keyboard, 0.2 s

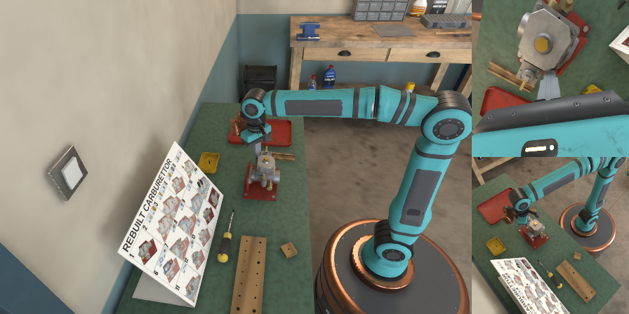R 49 748 854, 2 100 -3, -80 0 -60, 0. Camera 871, -3 66 75, 100 4 0

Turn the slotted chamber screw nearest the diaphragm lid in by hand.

-
